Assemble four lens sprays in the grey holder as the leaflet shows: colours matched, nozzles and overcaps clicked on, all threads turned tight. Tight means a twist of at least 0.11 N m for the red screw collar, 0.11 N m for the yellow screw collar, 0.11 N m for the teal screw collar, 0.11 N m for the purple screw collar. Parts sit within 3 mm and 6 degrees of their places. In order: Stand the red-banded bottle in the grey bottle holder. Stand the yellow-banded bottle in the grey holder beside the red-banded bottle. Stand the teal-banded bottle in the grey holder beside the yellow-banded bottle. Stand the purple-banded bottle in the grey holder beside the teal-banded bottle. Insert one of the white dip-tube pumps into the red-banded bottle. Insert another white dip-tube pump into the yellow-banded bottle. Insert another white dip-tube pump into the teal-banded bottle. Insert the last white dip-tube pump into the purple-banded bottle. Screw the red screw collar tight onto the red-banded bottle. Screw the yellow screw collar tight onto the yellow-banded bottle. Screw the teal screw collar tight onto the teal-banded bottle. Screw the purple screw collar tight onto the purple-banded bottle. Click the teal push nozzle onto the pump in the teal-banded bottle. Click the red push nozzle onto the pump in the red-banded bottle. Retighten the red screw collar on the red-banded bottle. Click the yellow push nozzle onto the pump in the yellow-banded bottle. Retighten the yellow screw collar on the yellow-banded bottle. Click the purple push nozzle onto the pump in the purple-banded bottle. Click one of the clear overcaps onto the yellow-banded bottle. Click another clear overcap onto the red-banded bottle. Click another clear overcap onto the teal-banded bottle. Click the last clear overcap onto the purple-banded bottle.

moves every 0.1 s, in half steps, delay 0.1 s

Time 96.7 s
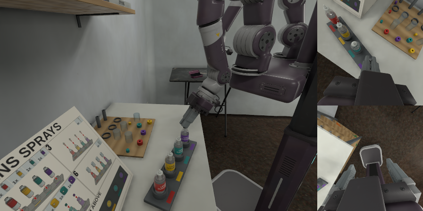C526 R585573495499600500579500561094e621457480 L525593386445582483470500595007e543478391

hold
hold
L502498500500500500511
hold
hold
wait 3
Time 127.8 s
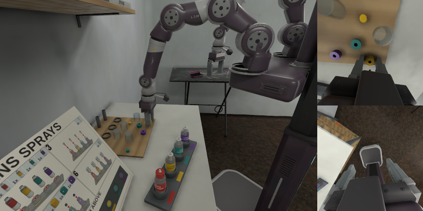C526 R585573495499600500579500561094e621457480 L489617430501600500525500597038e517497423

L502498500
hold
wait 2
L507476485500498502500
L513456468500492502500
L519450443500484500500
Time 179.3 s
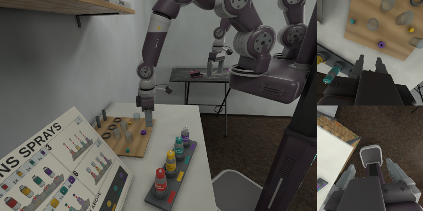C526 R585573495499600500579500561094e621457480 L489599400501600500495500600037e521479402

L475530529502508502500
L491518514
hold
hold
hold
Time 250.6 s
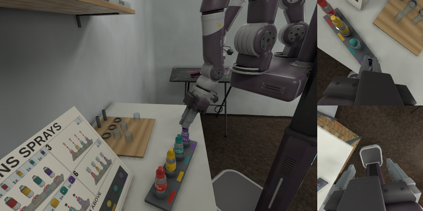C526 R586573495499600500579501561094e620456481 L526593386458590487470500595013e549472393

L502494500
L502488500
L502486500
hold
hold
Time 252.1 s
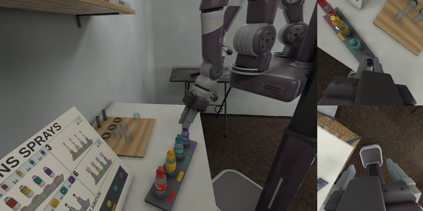C526 R585573495499600500579500561094e620456481 L525592386460591487470500595021e549471393

L436486511504510489500
L417500513505512485500
L409510515506514481500
L407514515505512478527
L409516513505510477500
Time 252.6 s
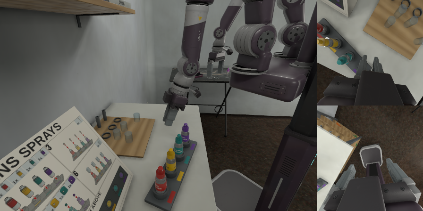C526 R585573495499600500579500561094e620456481 L507591389471595494480500598021e542469396

L411518516505510477500
L410518517505508478500
L413518516502508480500
L419522513503506484500
L428526511503506488500
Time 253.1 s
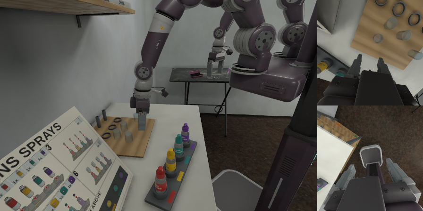C526 R585573495499600500579500561094e620456481 L481597393493600499488500599048e524482398

L447528507502504492500
L470528506501502496500
L489516504
L500504500
hold
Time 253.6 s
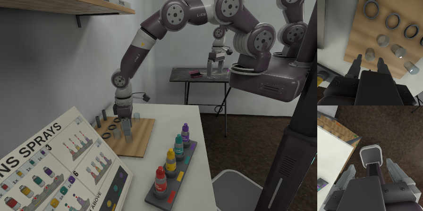C526 R585573495499600500579500561094e620456481 L468604395501600500491500600048e515496399

hold
L500502498
L500508498
L502528500
L502544500
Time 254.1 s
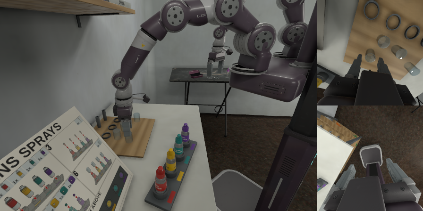C526 R585573495499600500579500561094e620456481 L468606394500600500491500600048e515497399

L502534498
L502512498
hold
L504498501
hold
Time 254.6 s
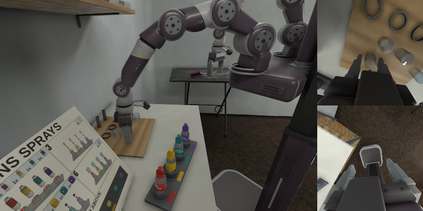C526 R585573495499600500579500561094e620456481 L468613394500600500491500600048e514503399

L502498500500500500480
hold
hold
hold
hold
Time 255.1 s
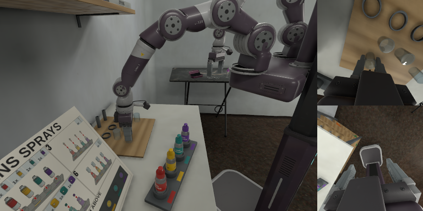C526 R585573495499600500579500561094e620456481 L468613394500600500491500600032e514503399

hold
L510476492500498500500
L518452483500496500500
L536444467500490500500
L554448448500484500500
L563452438500482500500
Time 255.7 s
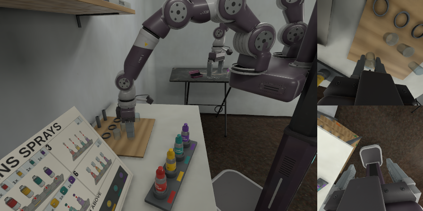C526 R585573495499600500579500561094e620456481 L473604389499600500486500599032e517494396

L567454435500480498500
L567456435500480498500
L568458433498478498500
L568458433498476498500
L570458433500476498500
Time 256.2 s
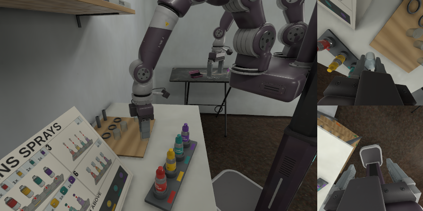C526 R585573495499600500579500561094e620456481 L490592371499600500467499594032e528479386

L570456433500476498500
L567458435498474498500
L563468438498474498500
L556482447498478500500
L539504463498486500500
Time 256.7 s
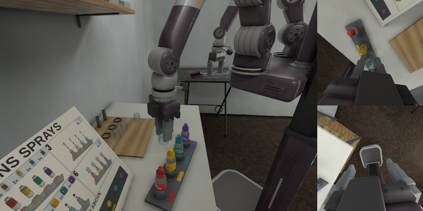C526 R585573495499600500579500561094e620456481 L507582354499600500445499584032e541469377

L518518481500492498500
L508514493
hold
hold
hold
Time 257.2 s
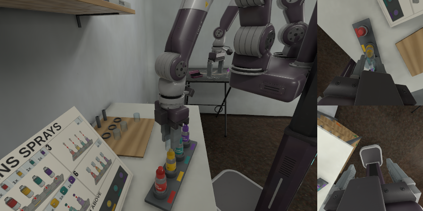C526 R585573495499600500579500561094e620456481 L511585350500600501441500581032e543470373

hold
L502510500
L504522501
L504528499
L504530501
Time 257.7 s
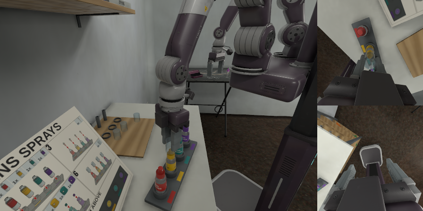C526 R585573495499600500579500561094e620456481 L511588350500600501441500581032e542471373

L502530500
L502526500
L502522500
L502520500
L504522501
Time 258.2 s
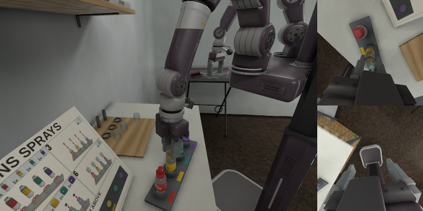C526 R585573495499600500579500561094e620456481 L511595350500600501441500581032e539477370

L502530500
L502530500
L503522503
L503506503
L504492501
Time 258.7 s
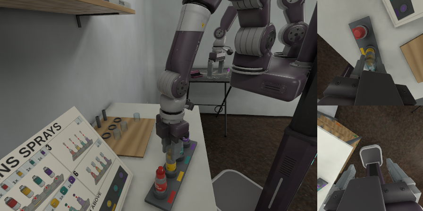C526 R586573495499600500579501561094e620456481 L511596350499600500441500581033e539478370

L504486501
L502482502
L503486503
hold
hold
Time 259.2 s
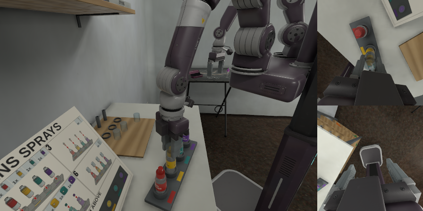C526 R585573495499600500579500561094e620456481 L511594350500600500441500581033e540476371

L502500500
hold
hold
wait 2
L502506500
L502514500
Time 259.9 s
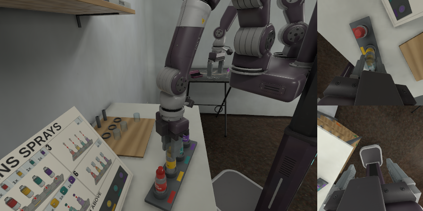C526 R585573495499600500579500561094e620456481 L511594350500600500441500581033e540476371

L502510500
L502502500498500500510
L502498500498500500509
L502498500
hold
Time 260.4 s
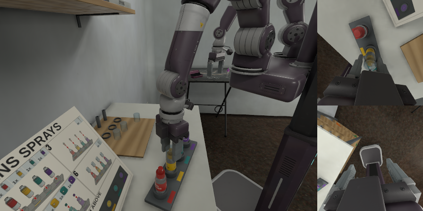C526 R585573495499600500579500561094e620456481 L511596350500600500441500581042e539478370

L502494500
L502472500
L499448504500502500500
L479442522502510500500
L456450542500518500500
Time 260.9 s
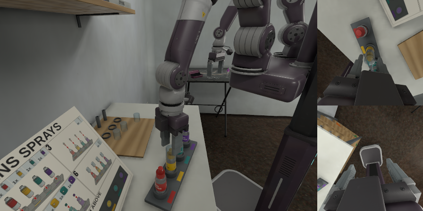C526 R585573495499600500579500561094e620456481 L510589351500600500442500582042e541473372

L437478556500522500500
L427508564500526500500
L423522565502528500500
L424524568502526500506
L426524568502524502500
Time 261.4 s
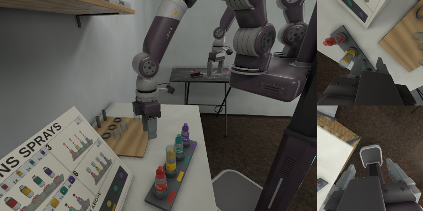C526 R585573495499600500579500561094e620456481 L492588367501600500463501593044e533474382

L426524568502524502500
L424524568500522502500
L424524568500522502500
L424524566502520502500
L427526564502518502500
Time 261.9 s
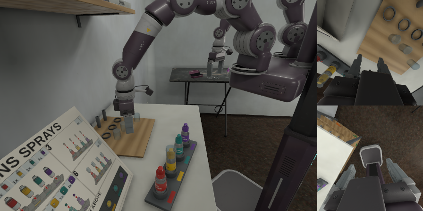C526 R585573495499600500579500561094e620456481 L471594385501600499483501599048e520486393

L431528563502516502500
L439530556502514502500
L454530541502510502500
L472528525502506502500
L488518510
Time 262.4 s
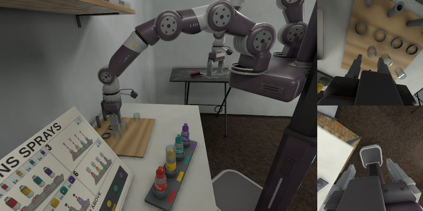C526 R585573495499600500579500561094e620456481 L454602400501600500496500600048e511503402

L500504502500502502500
hold
hold
L502504498
L500510498
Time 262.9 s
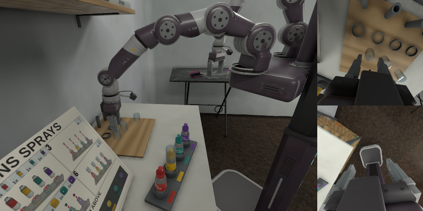C526 R585573495499600500579500561094e620456481 L453604400500600500497500600048e510506403

L500530498
L502546498
L504536499
L502512500
L502500500
